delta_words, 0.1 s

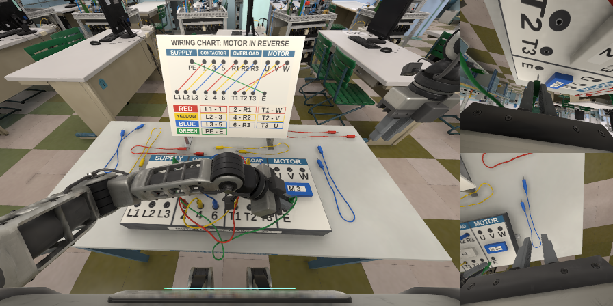R 398 279 294, -1 100 0, 100 1 0, 21. L 151 393 161, 74 67 -1, 3 -1 100, 12. Base. Head 0 50. Camera 494, 0 77 64, 100 0 0

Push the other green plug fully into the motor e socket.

R right 0 L left 1 down 8 tipaway 0 close 9 E499500
